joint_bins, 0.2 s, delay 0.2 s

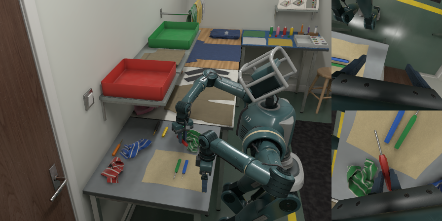R joints 106 15 -105 92 -75 80 -58, 449 -14 95, 0 0 -100, 75 66 0, 18. L joints 24 108 -6 131 -65 93 -143, 280 360 181, 0 0 -100, 0 100 0, 110. Torso joints 296. Base. Camera 207 1336 1095, 21 -84 -51, -97 -22 -3

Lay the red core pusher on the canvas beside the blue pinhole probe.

130 113 124 119 133 123 158 33 128 128 129 128 129 128 128 255 127 128 128 128
